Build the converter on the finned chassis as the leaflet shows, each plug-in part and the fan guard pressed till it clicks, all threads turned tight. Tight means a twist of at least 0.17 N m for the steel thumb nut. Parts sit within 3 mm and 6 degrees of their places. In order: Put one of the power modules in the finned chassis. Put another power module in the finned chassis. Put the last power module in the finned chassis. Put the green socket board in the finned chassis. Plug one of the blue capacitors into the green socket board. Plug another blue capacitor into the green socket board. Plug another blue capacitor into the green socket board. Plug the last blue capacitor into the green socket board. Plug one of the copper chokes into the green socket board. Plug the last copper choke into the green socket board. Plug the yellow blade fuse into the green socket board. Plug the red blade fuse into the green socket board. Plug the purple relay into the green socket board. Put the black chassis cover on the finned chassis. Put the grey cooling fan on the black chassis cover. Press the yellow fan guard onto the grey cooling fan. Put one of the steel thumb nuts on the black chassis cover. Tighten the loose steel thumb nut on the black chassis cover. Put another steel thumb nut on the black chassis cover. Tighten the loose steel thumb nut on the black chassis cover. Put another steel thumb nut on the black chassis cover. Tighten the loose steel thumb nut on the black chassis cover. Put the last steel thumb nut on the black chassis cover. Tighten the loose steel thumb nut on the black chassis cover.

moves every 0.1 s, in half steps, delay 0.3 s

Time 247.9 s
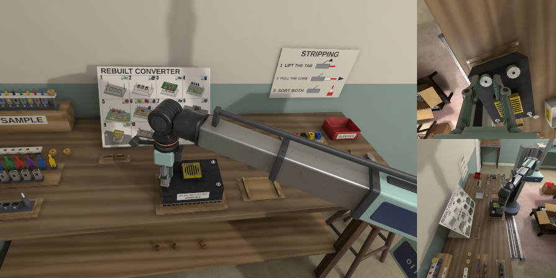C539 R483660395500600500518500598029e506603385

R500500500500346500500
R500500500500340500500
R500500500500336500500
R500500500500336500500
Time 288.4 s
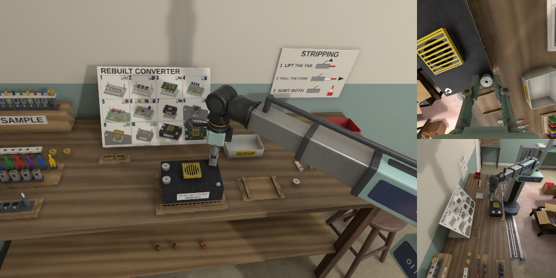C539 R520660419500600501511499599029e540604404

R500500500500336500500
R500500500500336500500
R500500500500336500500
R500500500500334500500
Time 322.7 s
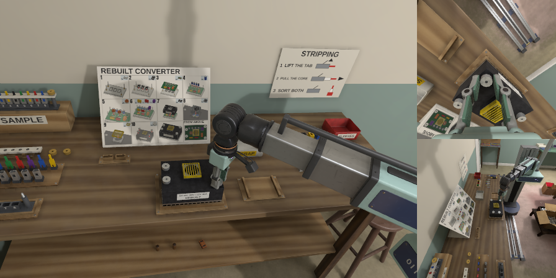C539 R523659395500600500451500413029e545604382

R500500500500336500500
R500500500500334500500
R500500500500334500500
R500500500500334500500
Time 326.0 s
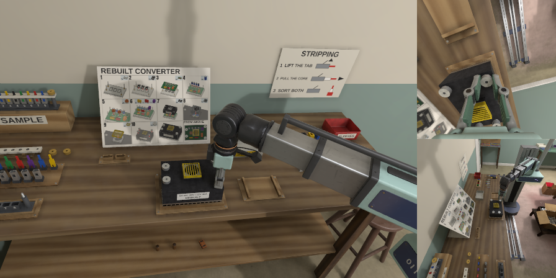C539 R523660395500600500475500403023e545604382

R499498501500664500500
R499498501500664500500
R499498501500666500500
R499498501500666500500
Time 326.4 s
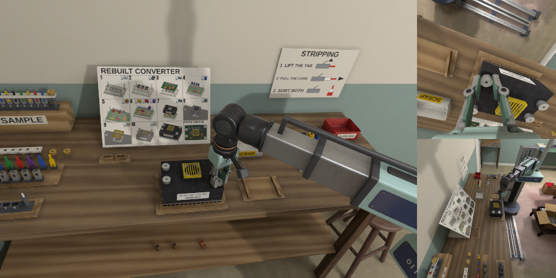C539 R523660395500600500414500449023e545604382

R500498500500666500500
R500498500500666500500
R500498500500666500500
R500498500500666500500
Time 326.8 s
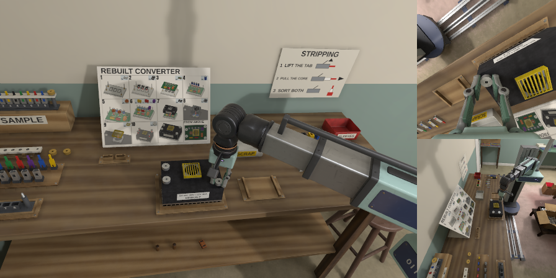C539 R523660395500600500406500534023e545604382

R500498500500656500500
R500498500500616500500
hold
hold
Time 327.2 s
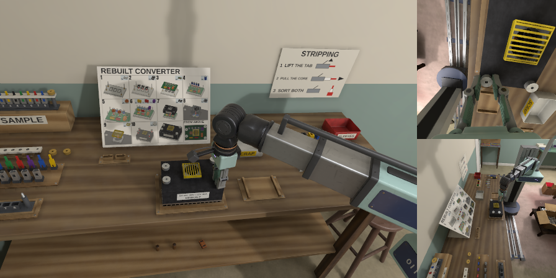C539 R523660395500600500478500598023e545604382

R500498500500510500500
hold
hold
hold
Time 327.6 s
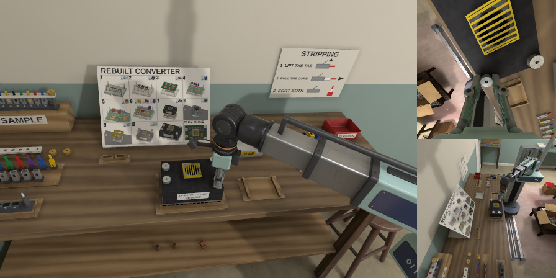C539 R523660395500600500527500596023e545604382

hold
hold
R500496500
hold
hold
R500496500500500500510
R500496500500500500505
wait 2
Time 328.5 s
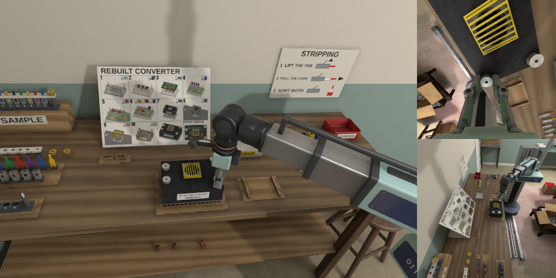C539 R523660395500600500529500596023e545604382

hold
hold
R500500500500474500500
R500500500500426500500
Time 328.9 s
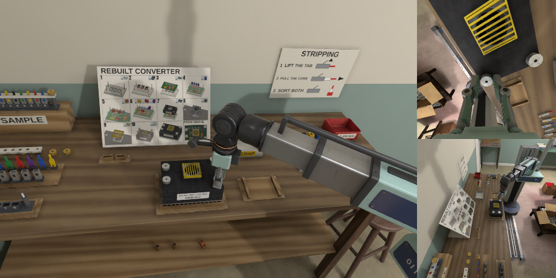C539 R523659395500600500529500596029e545603382

R500500500500382500500
R500500500500352500500
R500500500500342500500
R500500500499336499500
R500500500499336499500
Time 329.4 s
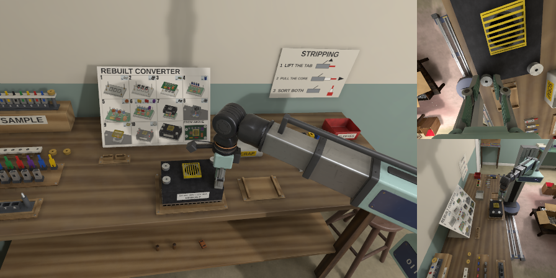C539 R523659395500600500500500600029e545603382

R500500500500336500500
R500500500500336500500
R500500500500334500500
R500500500500334500500
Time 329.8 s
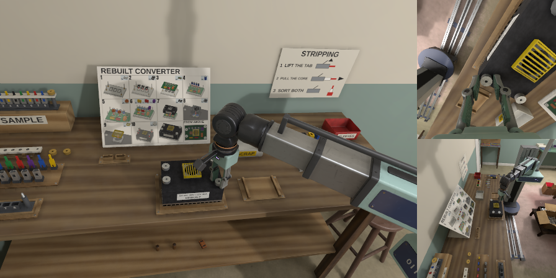C539 R523659395500600500424500565029e545603382

R500500500500334500500
R500500500500336500500
R500500500500336500500
R500502500500336500500
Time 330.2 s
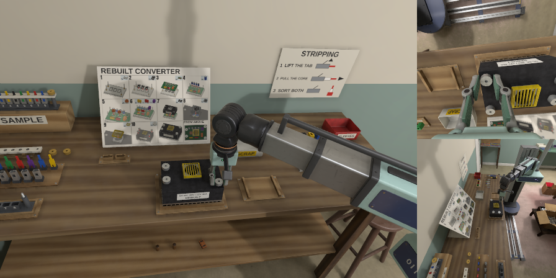C539 R523659395500600500400500494029e545603382

R500502500500334500500
R500500500500334500500
R500500500500334500500
R500500500500336500500
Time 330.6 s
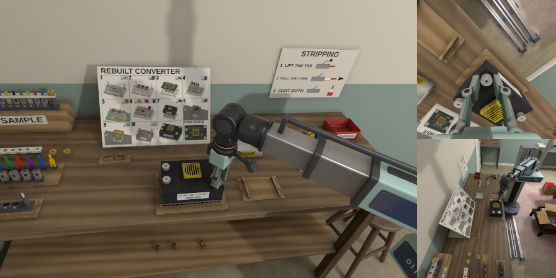C539 R523659395500600500451500413029e545603382

R500500500500336500500
R500500500500336500500
R500500500500334500500
R500500500500334500500
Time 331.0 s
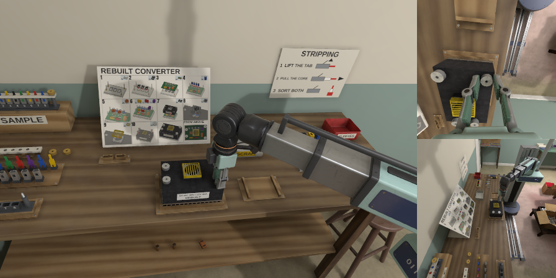C539 R523659395500600500526500404029e545603382

R500500500501334501500
R500500500501336501500
R500500500500336500500
R500500500500362500500
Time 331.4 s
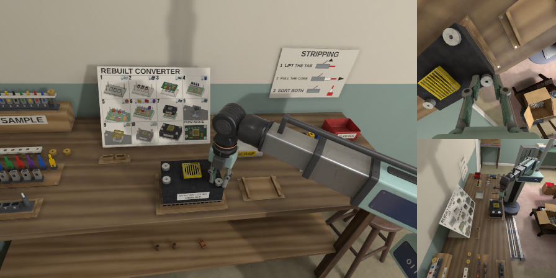C539 R523659395500600500595500470029e545603382

R500500500500408500500
R500500500500454500471
R500500500500482500500
hold
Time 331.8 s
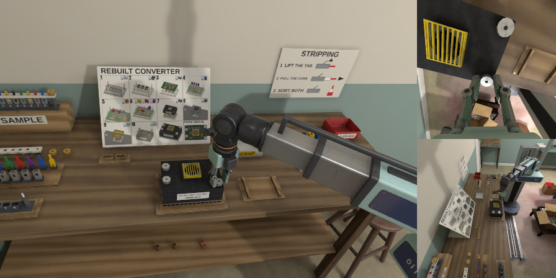C539 R523659395500600500585500553029e545603382

hold
hold
hold
R500500500500526500500
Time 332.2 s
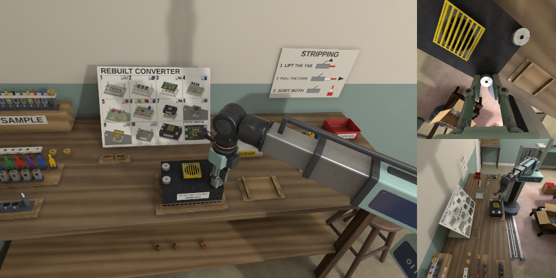C539 R523659395500600500573500569024e545603382

R500500500500574500500
R500500500500620500500
R500500500500648500500
R499500499500658500500
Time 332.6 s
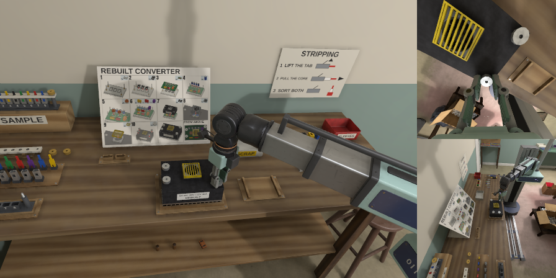C539 R523659395500600500576500565023e545603382

R499500499500662500500
R499500499500664500500
R499500499500666500500
R499500499500666500500
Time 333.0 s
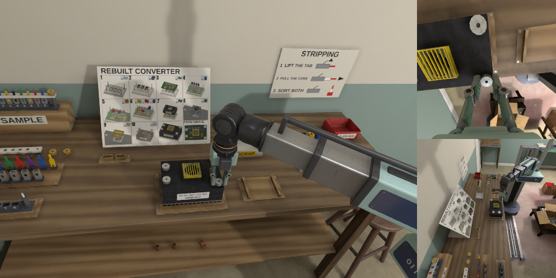C539 R523659395500600500600500494023e545603382

R497500500500666500500
R497500500500664500500
R497500500500664500500
R497500500500664500500
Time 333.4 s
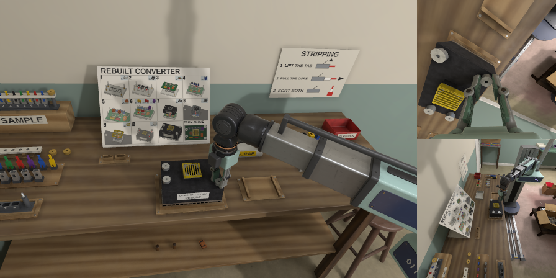C539 R523659395500600500559500419023e545604382

R497500500500666500500
R497500500500666500500
R497500500500666500500
R499500501500666500500
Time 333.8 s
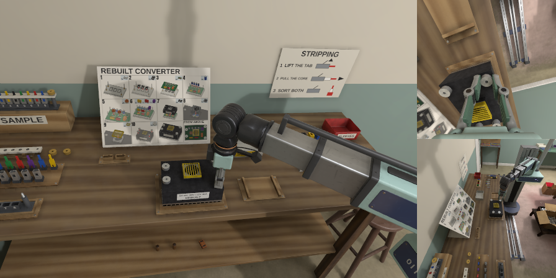C539 R523659395500600500475500403023e545604382

R499500501500664500500
R499500501500664500500
R499500501500664500500
R499500501500666500500
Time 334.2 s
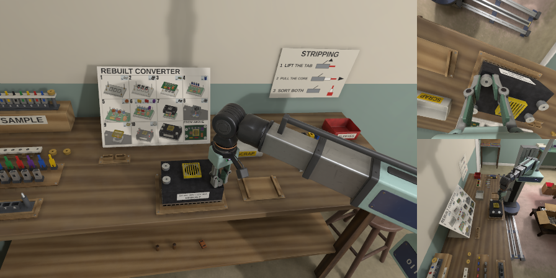C539 R523659395500600500414500449023e545604382

R499500501500666500500
R499500501500666500500
R499500501500666500500
R500500500500666500500
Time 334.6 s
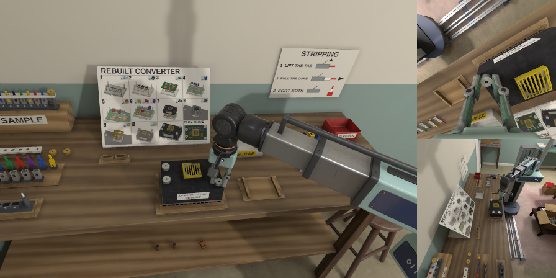C539 R523659395500600499410500544023e545604382

R500500500500664500500
R500500500500638500500
R500500500500592500500
hold
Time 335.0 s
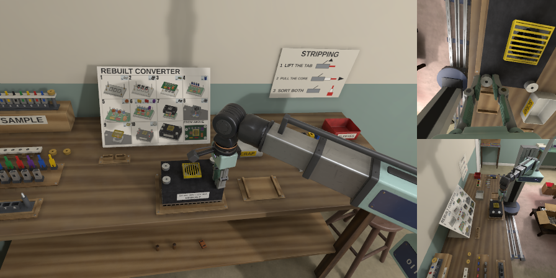C539 R523659395500600500478500598023e545604382

hold
hold
hold
hold
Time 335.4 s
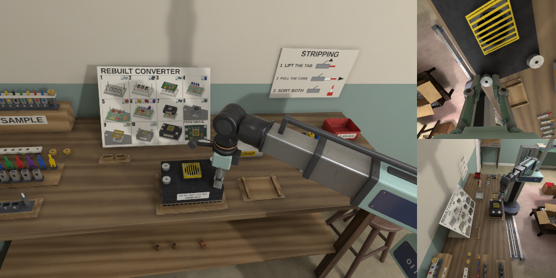C539 R523660395500600500527500596023e545604382

R500500500500500500510
R500500500500500500506
hold
hold
hold
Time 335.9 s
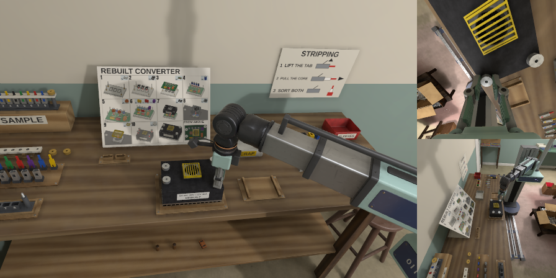C539 R523660395499600500529500596026e545604382

hold
R500500500500474500500
R500500500500428500500
R500500500500382500500
R500500500500354500500
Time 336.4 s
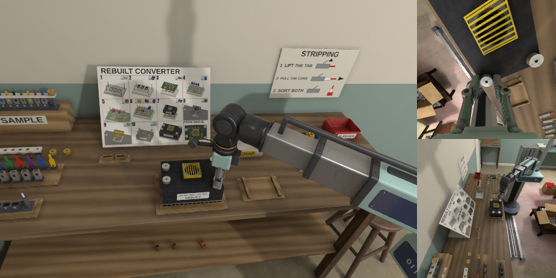C539 R523660395500600500529500596030e545604382

R500500500500344500500
R500500500500340500500
R500500500500338500500
R500500500500338500500
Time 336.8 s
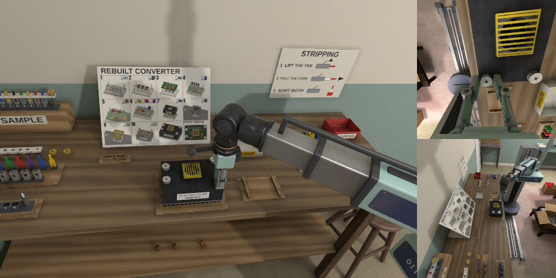C539 R523660395500600500491500600030e545604382

R500500500500338500500
R500500500500338500500
R500500500500338500500
R500500500500336500500
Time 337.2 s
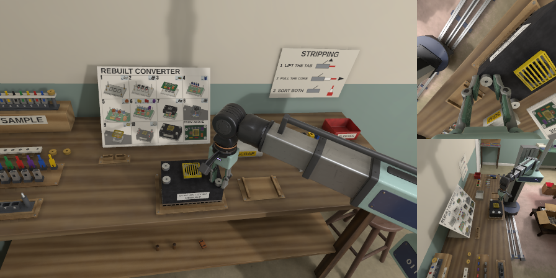C539 R523660395500600500419500558030e545604382

R500500500500336500500
R500500500500336500500
R500500500500338500500
R500500500500338500500
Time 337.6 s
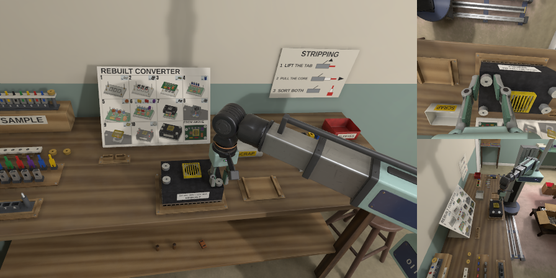C539 R523660395500600500403500475030e545604382

R500502500501338501500
R500502500501338501500
R500502500500338500500
R500500500500338500500
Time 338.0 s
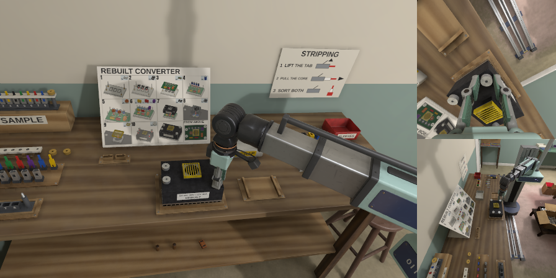C539 R523660395500600500467500406030e544604382

R500500500500338500500
R500500500500336500500
R500500500500336500500
R500500500500336500500
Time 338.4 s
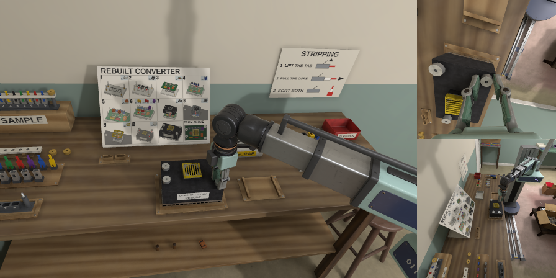C539 R523660395500600500551500414030e545604382

R500500500500364500500
R500500500500410500500
R500500500500456500471
hold
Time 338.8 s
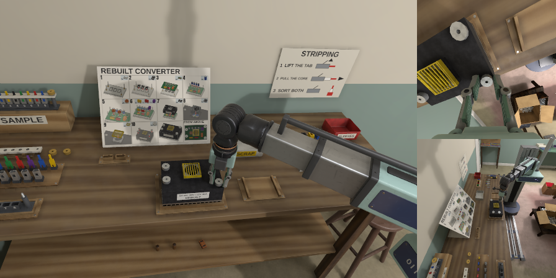C539 R523660395500600500596500474030e545604382

hold
hold
hold
hold
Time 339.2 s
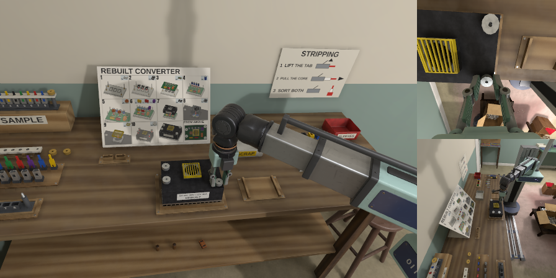C539 R523660395500600500597500523024e545604382

R500500500500526500500
R500500500500572500500
R500500500500618500500
R500500500500646500500
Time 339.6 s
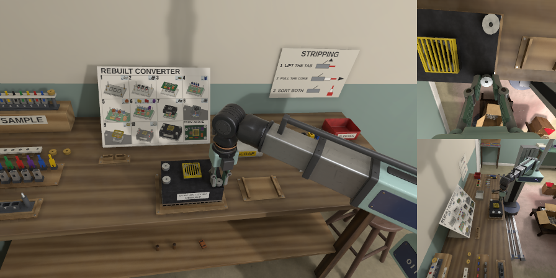C539 R523660395500600500597500523023e545604382

R499500499500658500500
R499500499500664500500
R499500499500664500500
R497500500500666500500
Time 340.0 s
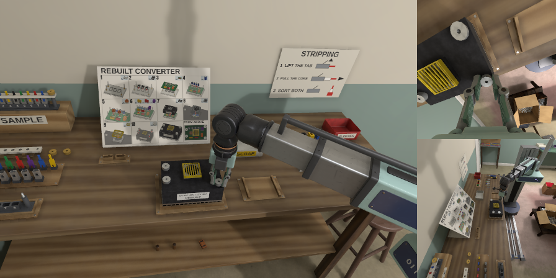C539 R523660395500600500594500465023e545604382

R499500501500664500500
R499500501500666500500
R499500501500664500500
R497500500500666500500
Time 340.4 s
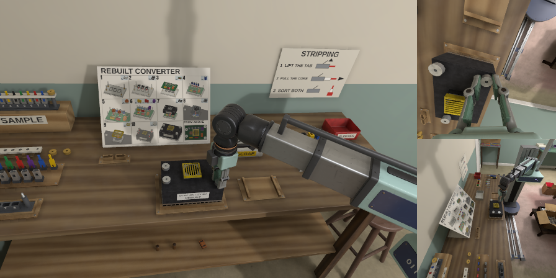C539 R523660395500600500532500405023e545604382

R497500500500666500500
R499500501500666500500
R500500500500666500500
R500500500500666500500
